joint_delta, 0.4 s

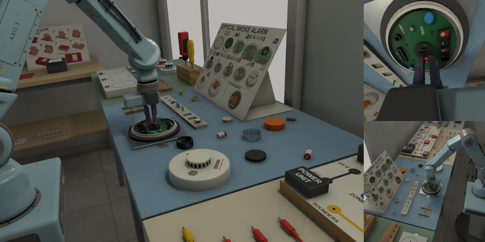R joints -26 27 -9 117 -5 42 92, 478 140 44, 0 -1 -100, -100 1 0, 9. Torso joints 439. Base. Camera 301 -716 384, 28 88 -38, 94 -33 -9

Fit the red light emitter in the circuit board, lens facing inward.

R500498499499498503499497 B500500500
